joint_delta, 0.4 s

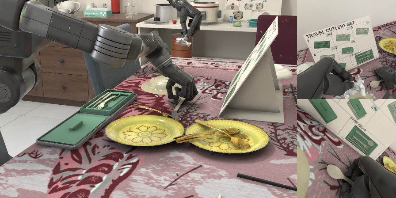R joints 78 14 -94 86 35 -84 97, 550 -13 752, 0 0 -100, 96 -29 0, 10, tips 17 30 107, 18 64 108, 6 44 74, -10 40 66, -22 39 60. L joints 108 49 -104 91 105 -42 28, 580 153 954, -13 -41 -90, -95 30 0, 0, tips 19 -39 125, 25 -50 126, 6 -42 123, -11 -43 56, -22 -42 51. Torso joints 227. Base. Camera 479 -1302 1197, -3 95 -32, 100 3 -1

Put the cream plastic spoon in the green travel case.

R493498497494493506502501t500500500i499501500m500500500r500500500l500500500 Lt497488496i497507497m500499500r500500500l500500500 B500500500
